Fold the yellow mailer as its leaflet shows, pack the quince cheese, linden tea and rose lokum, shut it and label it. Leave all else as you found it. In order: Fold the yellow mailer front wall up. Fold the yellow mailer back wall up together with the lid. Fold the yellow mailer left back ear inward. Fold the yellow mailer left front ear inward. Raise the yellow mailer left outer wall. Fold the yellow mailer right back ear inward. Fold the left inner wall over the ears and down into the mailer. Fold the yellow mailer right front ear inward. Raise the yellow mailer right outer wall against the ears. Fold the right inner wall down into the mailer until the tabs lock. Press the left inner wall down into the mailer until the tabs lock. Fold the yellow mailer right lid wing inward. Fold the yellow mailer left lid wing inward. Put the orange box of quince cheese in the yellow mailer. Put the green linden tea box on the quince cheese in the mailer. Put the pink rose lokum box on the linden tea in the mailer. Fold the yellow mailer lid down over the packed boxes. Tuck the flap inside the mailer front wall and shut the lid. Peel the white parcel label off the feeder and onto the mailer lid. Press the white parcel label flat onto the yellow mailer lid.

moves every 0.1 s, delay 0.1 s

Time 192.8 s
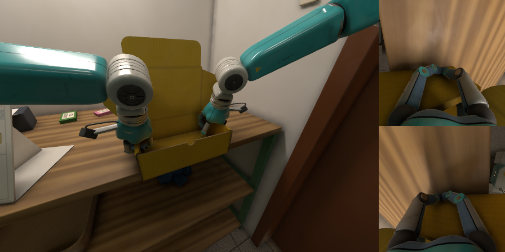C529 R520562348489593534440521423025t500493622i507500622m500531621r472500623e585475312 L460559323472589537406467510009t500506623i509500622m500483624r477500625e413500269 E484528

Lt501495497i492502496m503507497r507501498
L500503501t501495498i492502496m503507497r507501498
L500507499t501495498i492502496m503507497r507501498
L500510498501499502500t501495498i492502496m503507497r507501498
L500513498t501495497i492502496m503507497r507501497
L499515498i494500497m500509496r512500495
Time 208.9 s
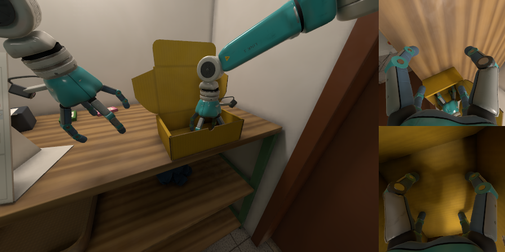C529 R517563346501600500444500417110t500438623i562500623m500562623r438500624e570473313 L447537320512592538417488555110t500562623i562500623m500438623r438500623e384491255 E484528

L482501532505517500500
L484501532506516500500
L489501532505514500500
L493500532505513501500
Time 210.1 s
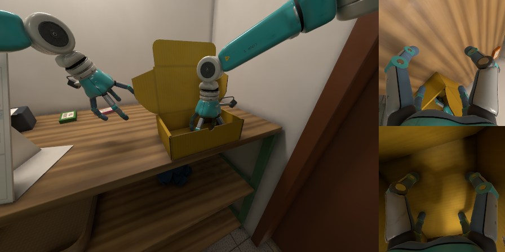C529 R517563346501600500444501417110t500438623i562500623m500562623r438500623e570473313 L442539349528586542448477582110t500562623i562500623m500438623r438500623e395492262 E484528

hold
Ri494500502
L500498499
L500498498
hold
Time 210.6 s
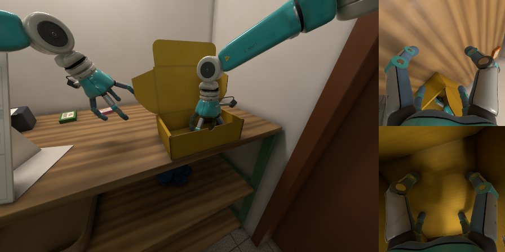C529 R517563346501600500444501417110t500438623i562500623m500562623r438500623e570473313 L442538348528586542447477582110t500562623i562500623m500438623r438500623e394492262 E484528

hold
Rt500499499i494500501 L501499500
Rr501500500
L506499499499499500500
L515498496499498500500
Rt500501500 L519498490498495500500
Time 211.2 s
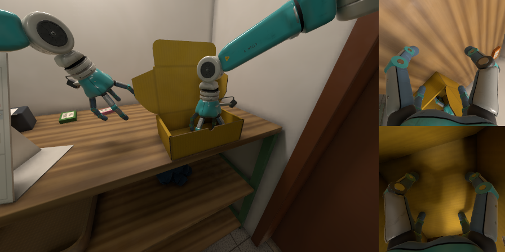C529 R517563346501600500444501417111t500438623i562500623m500561623r438500623e570473313 L443538348528587542447478582110t500562623i562500623m500438623r438500623e395492262 E484528

L514498483497491500500
L510497478496488499500
L510497477495486499500
L513497478494485499500
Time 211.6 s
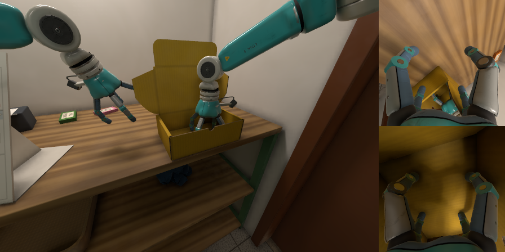C529 R517563346501600500444500417110t500438623i562500623m500561623r438500623e570473313 L449538341523588541437481575110t500562623i562500623m500438623r438500623e394492261 E484528

L514497479495484500500
L515497480495483500500
Ri493500502 L517496481495482500500e509495507
L519496483495483500500
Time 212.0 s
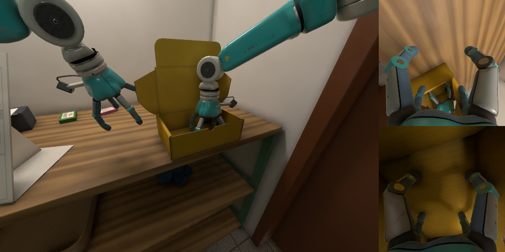C529 R517563346501600500444500417110t500438623i562500623m500561623r438500623e570473313 L454537332514591539420487559110t500562623i562500623m500438623r439500623e395491262 E484528

L521496485496485500500
L523497489497490501500
L525497495497494501500r499500499
L526497501497496501500
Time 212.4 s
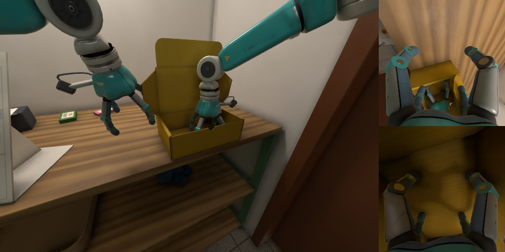C529 R517563346501600500444500417110t500438623i562500623m500562623r438500623e570473313 L463536326505593535409490540110t500562623i562500623m500438623r439500623e401490266 E484528

L525497506498497501500
L524498510498498501500r497500499
L523498514498498501500r496500499
L520499517r495500499
